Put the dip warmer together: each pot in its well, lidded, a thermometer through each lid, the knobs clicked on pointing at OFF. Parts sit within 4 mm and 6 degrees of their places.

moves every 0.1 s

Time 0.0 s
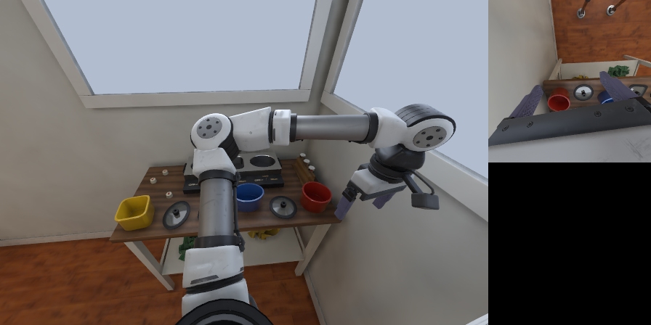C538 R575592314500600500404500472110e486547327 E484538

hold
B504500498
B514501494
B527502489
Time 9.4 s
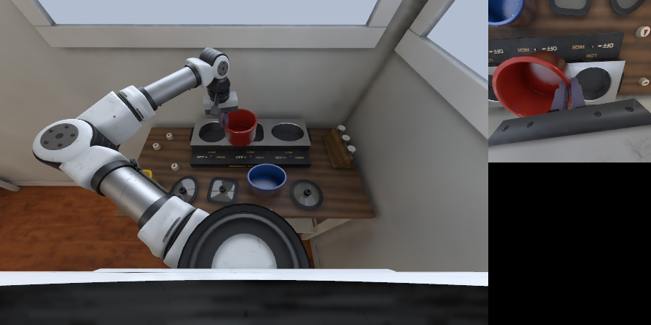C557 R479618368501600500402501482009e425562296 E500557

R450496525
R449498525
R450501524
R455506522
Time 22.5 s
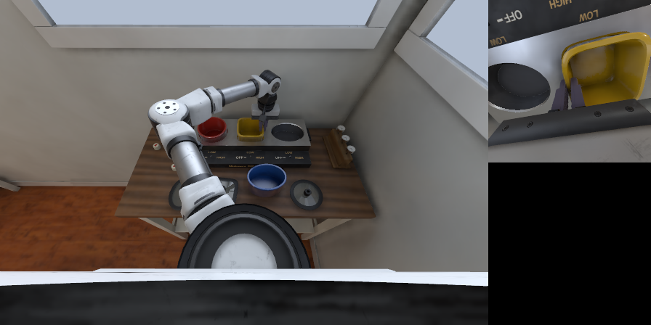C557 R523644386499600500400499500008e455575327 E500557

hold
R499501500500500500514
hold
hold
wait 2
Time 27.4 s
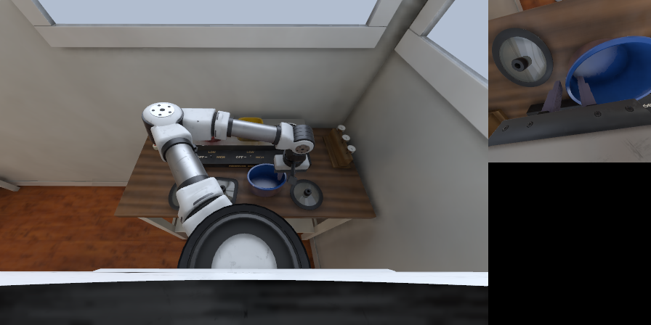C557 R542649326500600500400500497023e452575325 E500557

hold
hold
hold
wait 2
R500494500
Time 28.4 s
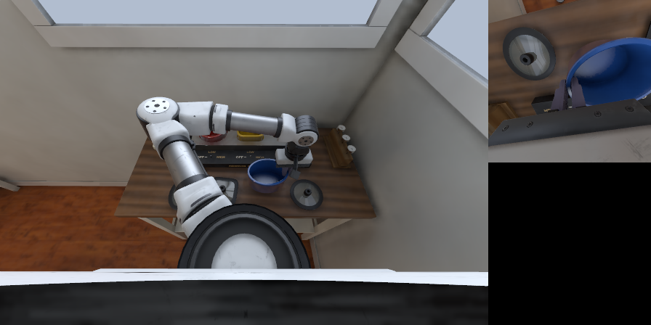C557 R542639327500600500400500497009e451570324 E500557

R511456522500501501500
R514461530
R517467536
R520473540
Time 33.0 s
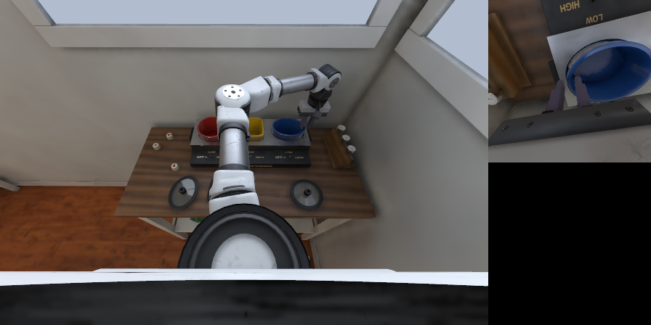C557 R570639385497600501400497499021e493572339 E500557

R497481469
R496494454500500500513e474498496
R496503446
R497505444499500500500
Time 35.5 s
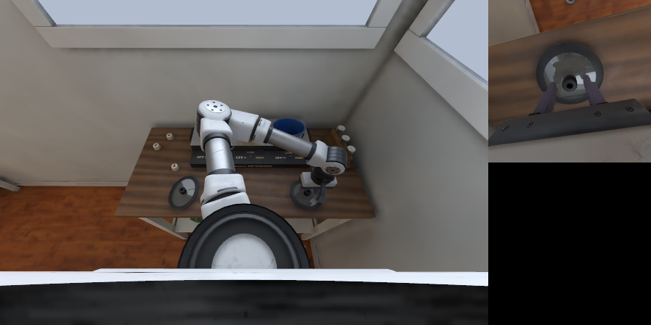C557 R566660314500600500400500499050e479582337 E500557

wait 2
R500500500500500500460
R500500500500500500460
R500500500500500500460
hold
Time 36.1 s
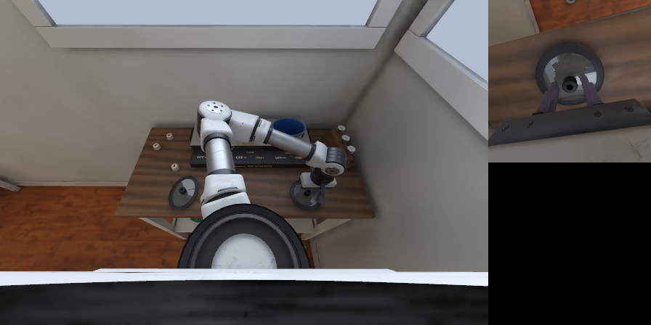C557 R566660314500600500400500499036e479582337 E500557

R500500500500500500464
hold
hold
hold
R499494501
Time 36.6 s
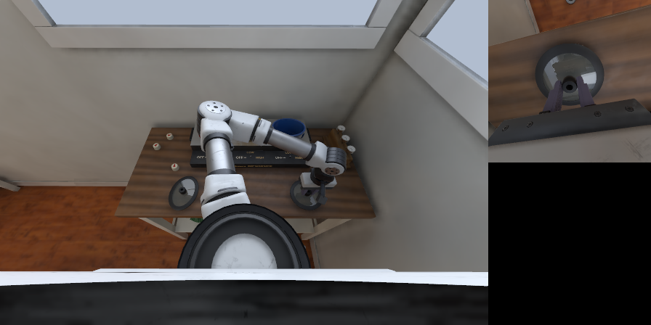C557 R566660314500600500400500499027e479582337 E500557

R498486501
R494475504
R488466508
R479463514
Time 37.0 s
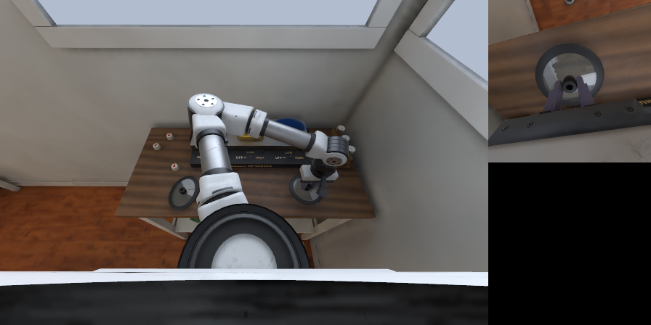C557 R562649317500600500400500499027e475576336 E500557

R470465520e463481486
R464471525e458486482
R460477527
R459483529
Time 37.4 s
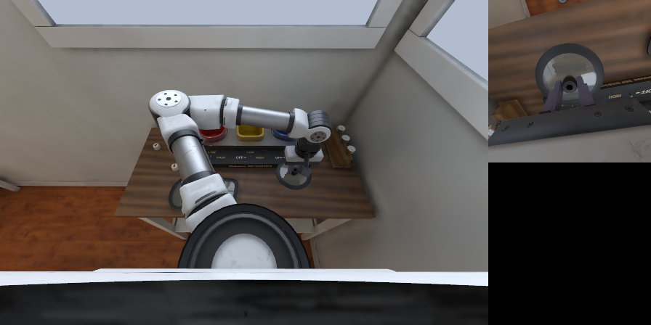C557 R547637328501600500400501499027e458569328 E500557

R457488529
R457489531
R457491531
R457491530
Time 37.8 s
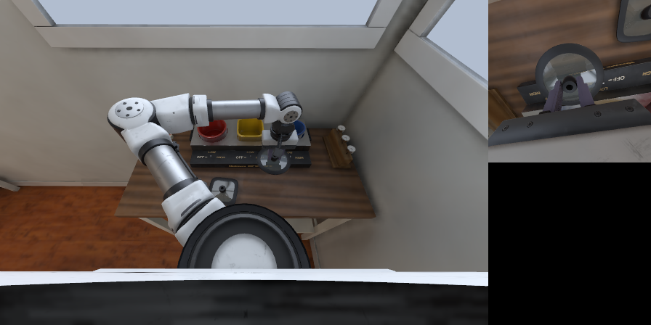C557 R528633341500600500400500499027e442566317 E500557

R457491530
R456491531
R456491531
R457491530
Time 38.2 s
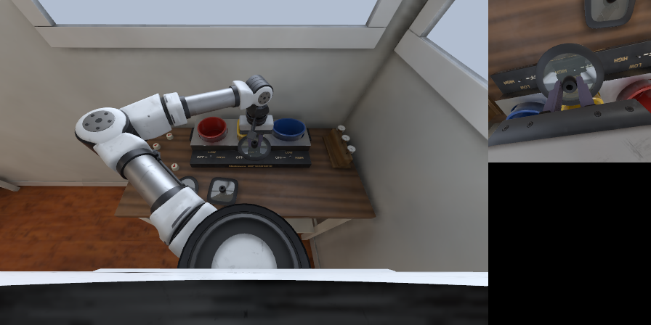C557 R512629352500600499400500499027e432565307 E500557

R457491530
R457490531
R457490531
R457491530501500500500
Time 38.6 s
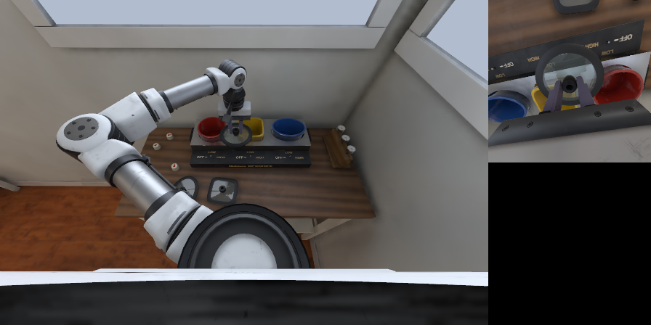C557 R491625367500600499400500499027e428564302 E500557

R456493531
R457494531
R457496530
R460501528
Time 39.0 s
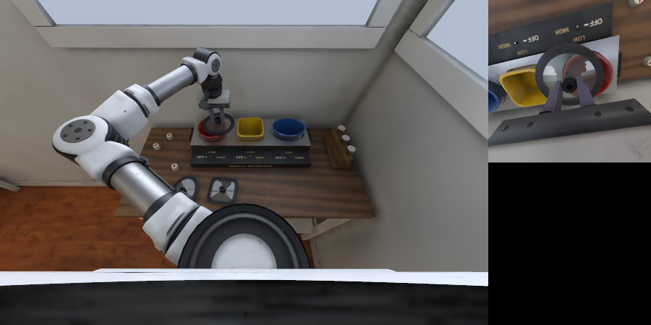C557 R472623380501600500400501499027e427564300 E500557

R466506524
R479510516
R490510508
R497507502
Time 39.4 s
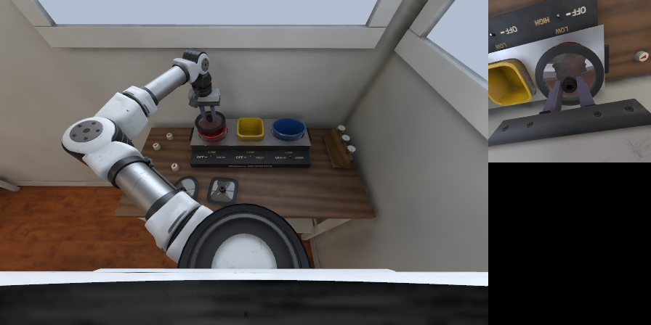C557 R464627386500600500400500499027e428567302 E500557

hold
R500500500
hold
R501500500
R501504501
R501509501
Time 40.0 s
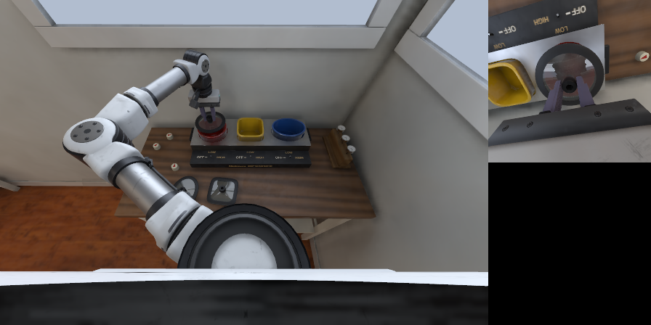C557 R464628386500600500400500499027e428567302 E500557

R500512502
R500512502
R500509501
R501507500
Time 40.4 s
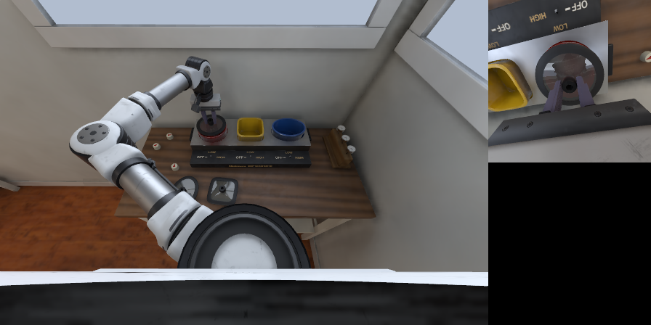C557 R464633387500600500400500499027e428570303 E500557

R500506500
R500506500
hold
hold
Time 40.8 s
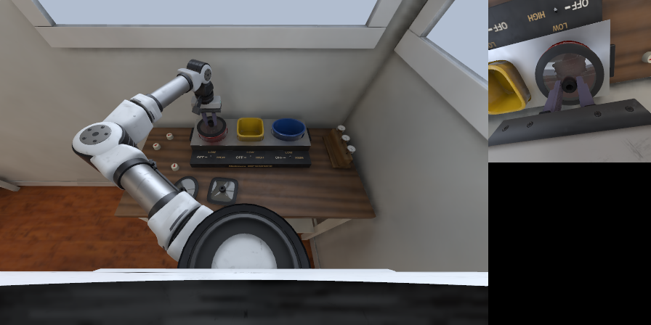C557 R464635387500600500400500499027e429571303 E500557

hold
R500501500501500499513
hold
hold
R500502500
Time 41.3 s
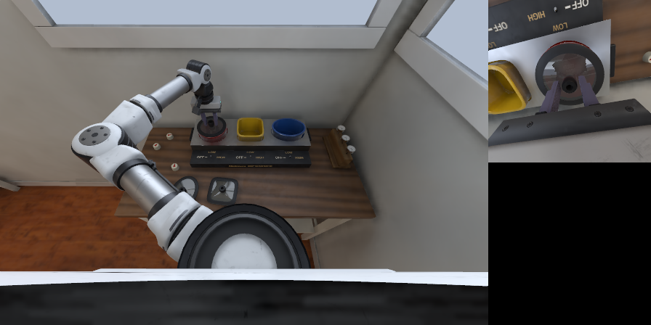C557 R464635387500600500400500499040e428571303 E500557

hold
hold
hold
hold
R500494500
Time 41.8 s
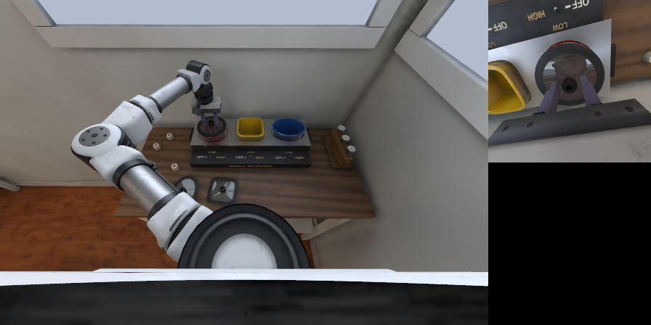C557 R464636387501600501400501499040e428571302 E500557

R500488498
R502483491
R504483481499500500503
R507494467
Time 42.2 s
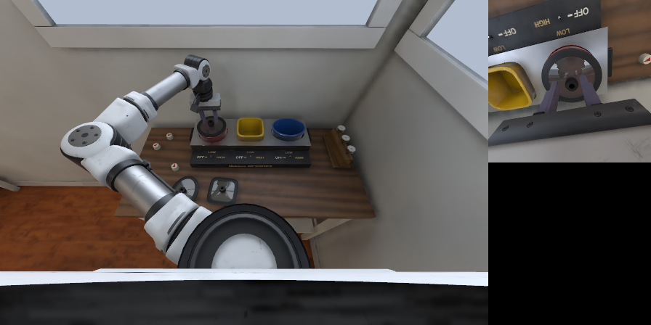C557 R465629383501600500400501499040e426568300 E500557

R509508456500500501504
R510516451e482508469
R511517450499500500503
R511517450
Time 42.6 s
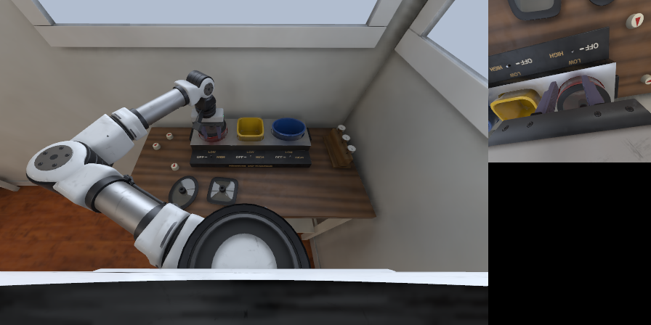C557 R469633366500600501400500499046e419569287 E500557

R510517450
R510517450
R511517451499500500503
R510517450
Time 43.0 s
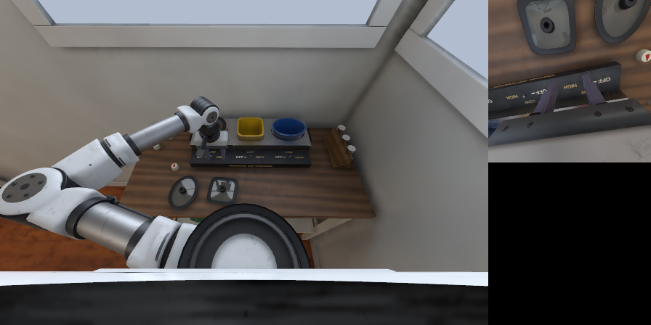C557 R474640342500600500400500499049e414571273 E500557

R510517451
R509515455e494509472
R508513461
R506509472
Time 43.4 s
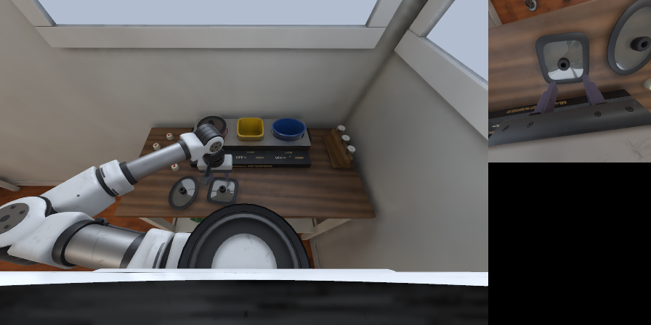C557 R478647323500600500400500499049e411575261 E500557

R504506483
R502503492
hold
hold
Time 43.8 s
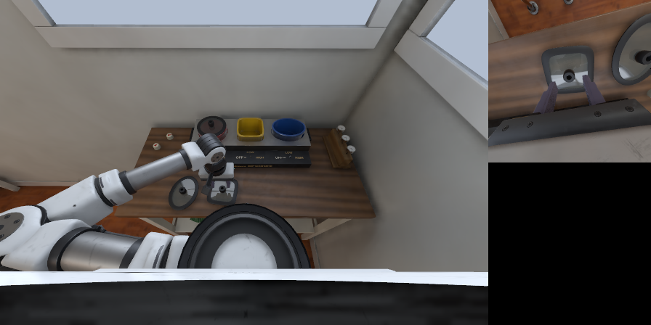C557 R479649318500600500400500499049e411575259 E500557

hold
R500505501
R500511501
R501519501
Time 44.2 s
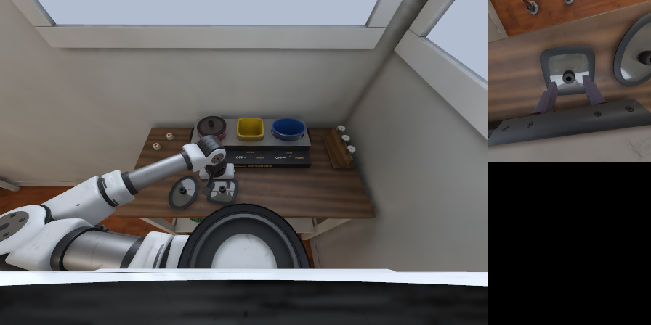C557 R479652318500600500400500499049e411576259 E500557

R501524501
R501521501
R500514501
R500507500
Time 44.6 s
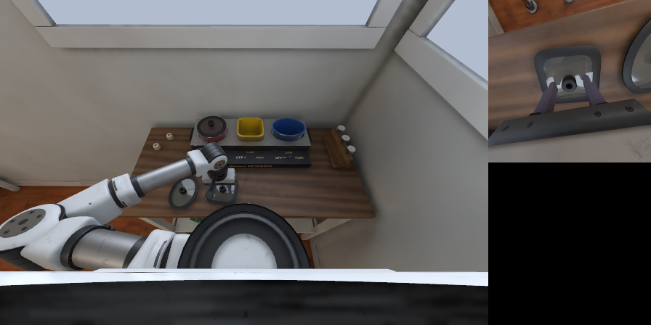C557 R479660319500600500400500499049e412580261 E500557

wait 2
R500499500500500500460
R500500500500500500460
R500500500500500500460
hold
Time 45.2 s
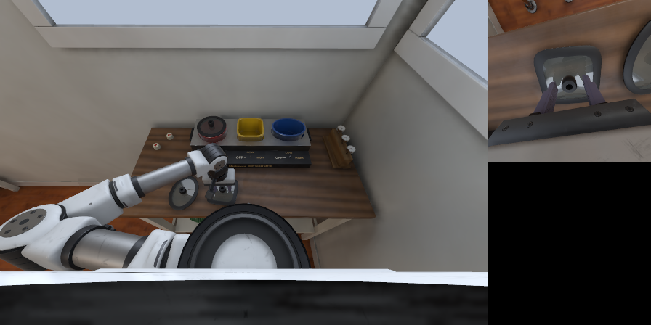C557 R479660319500600500400500499045e412581261 E500557

hold
R500500500500500500463
hold
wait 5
R500494500e500502498
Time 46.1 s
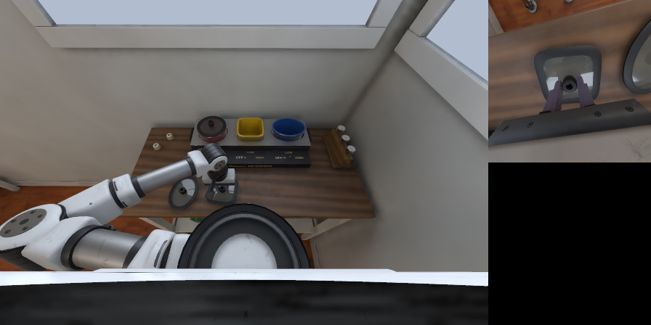C557 R479660319500600500400500499027e412581261 E500557

R501487501500499500500e500496500
R503476506e500489505
R505466512500498500500e500485510
R509462521500498500500
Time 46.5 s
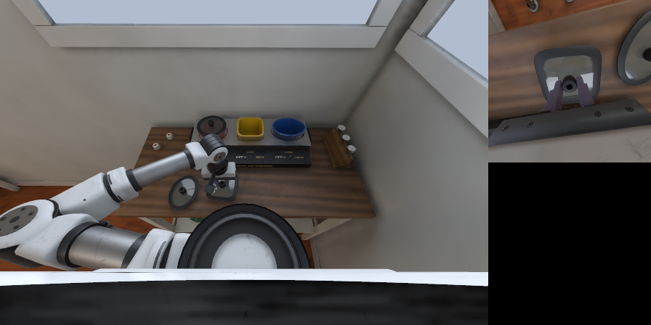C557 R480650321500600500400500497027e412577263 E500557

R513463530500498500500
R516468537500498500500
R518473540500498500500
R519477543
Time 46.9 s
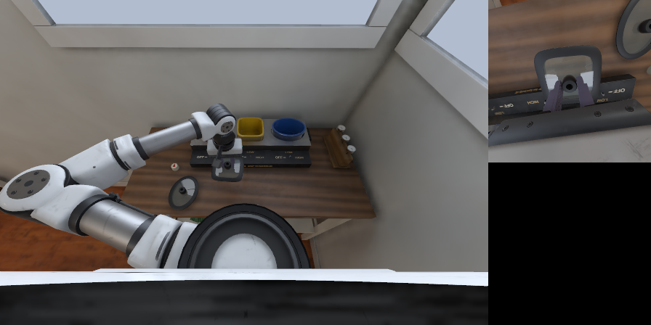C557 R487636336500600499400500494027e416570279 E500557

R519480545501498500500
R519483547
R519486547501498500500
R520487547
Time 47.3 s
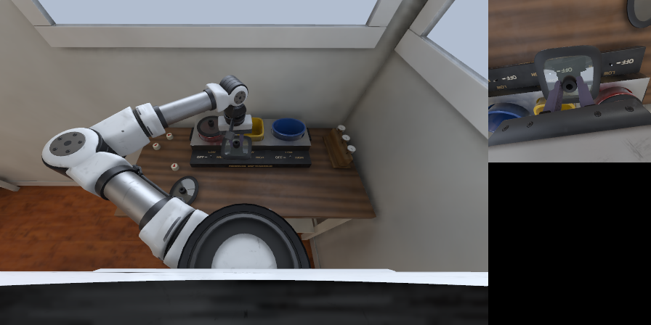C557 R495629355500600500400500491027e425567297 E500557

R520487547500499499500
R520488547500499499500
R520491547501498500500
R518497543501498500500
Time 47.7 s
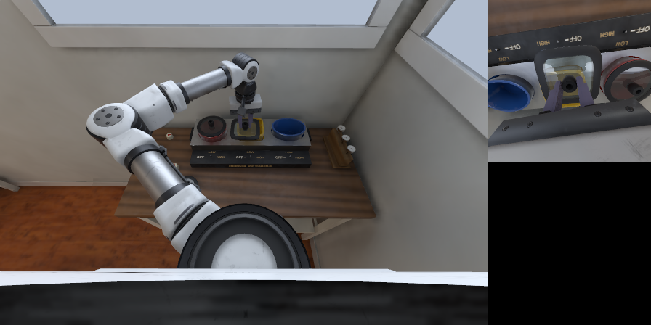C557 R504624375500600499401500489027e438565313 E500557

R515502537501498500500
R509507524501498500500
R504509512
R501506504
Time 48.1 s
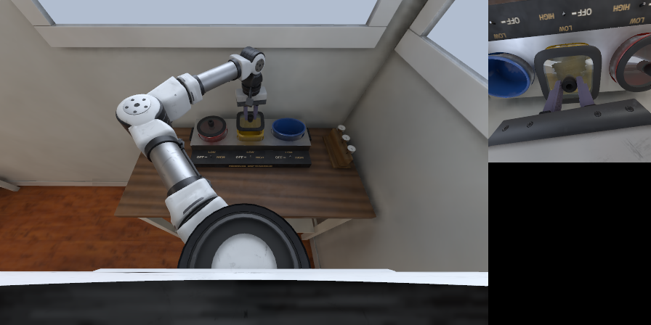C557 R508626386500600500401500487027e445567320 E500557

hold
hold
R499505499
R499509499
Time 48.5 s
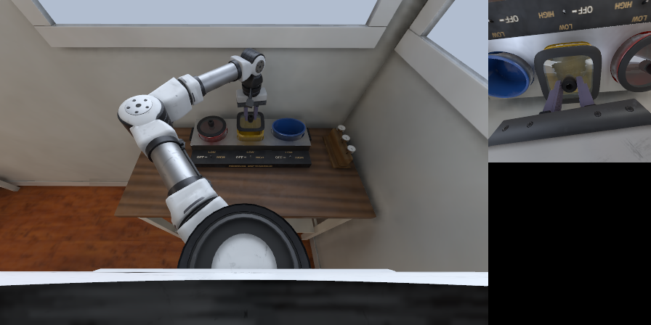C557 R508628387500600500401500487027e445567320 E500557

R500511499
R500511500
R500509500
R500507500
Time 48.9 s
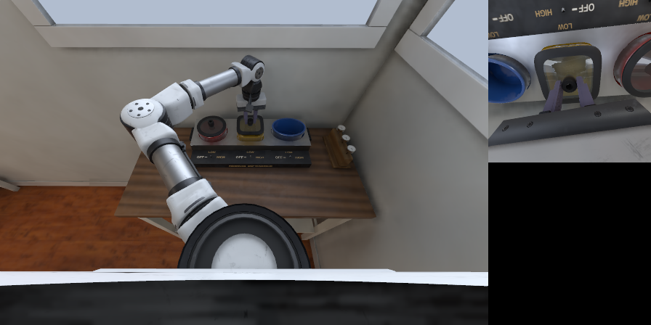C557 R508632386500600500401500487027e445569320 E500557

R500506500
R500506500
hold
hold
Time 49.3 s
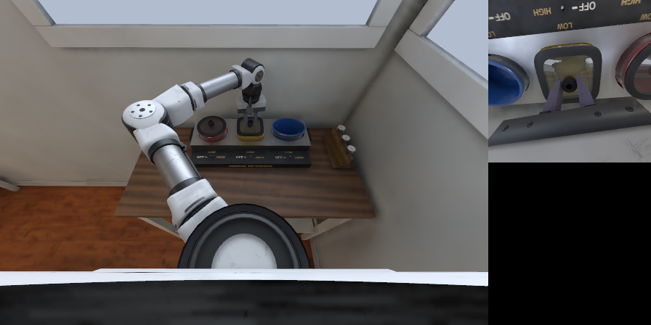C557 R508635387500600500401500487027e446570320 E500557

hold
R500500500500500500500
hold
hold
hold
R500500500500500500513
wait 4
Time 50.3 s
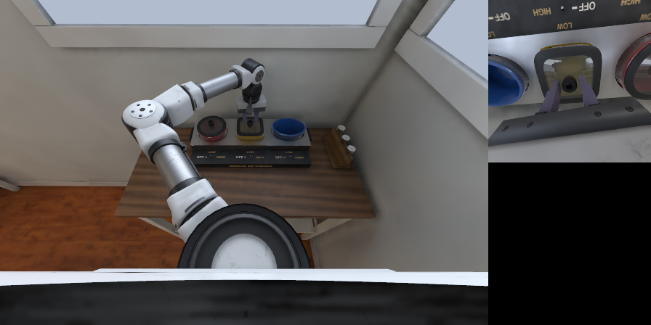C557 R508635386499600500401499487036e446570320 E500557

hold
hold
hold
R500494500
R499487498500499500500
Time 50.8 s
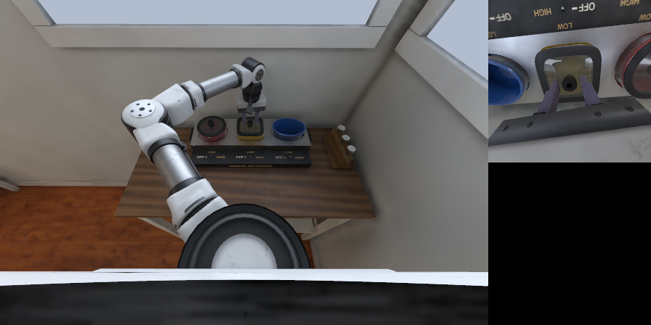C557 R508634386499600500401499487040e446570320 E500557

R493480492500495500500
R486478485500491500503
R475488475500490500500
R465503466500491500500
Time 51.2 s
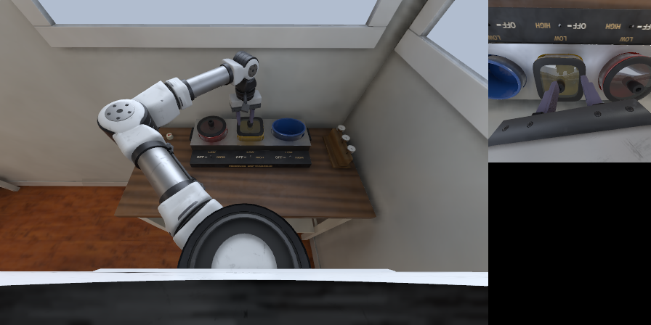C557 R500627378499600500403500475043e439566314 E500557

R461512462499491500500
R461514461499491500500
R462514461499491500500
R462514461500490500503
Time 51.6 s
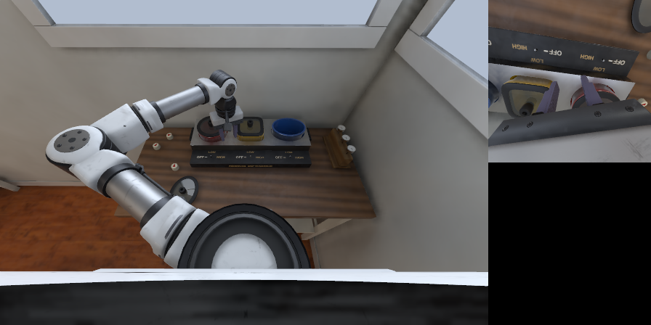C557 R486632364500600500407500464043e424567296 E500557

R461514461500490500500
R461514461499491500500
R462514461499491500500
R462514462499490500500
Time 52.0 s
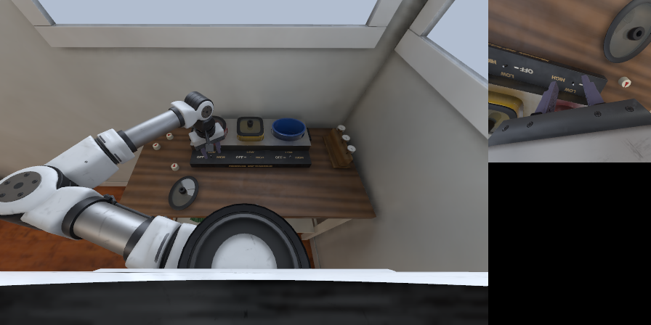C557 R469637347500600500413500451046e415569274 E500557

R461514462499490500500
R462513461500491500503e492507445
R462513461500491500500
R462513462500490500504
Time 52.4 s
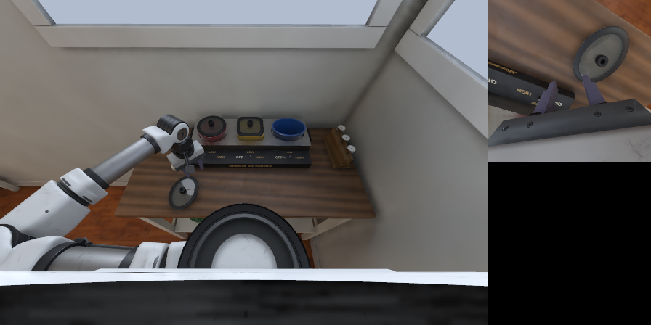C557 R451644329500600500422501437050e411571250 E500557

R464512465499491501500
R469511468499492500500
R477508477500495500500
R486505486500497500500
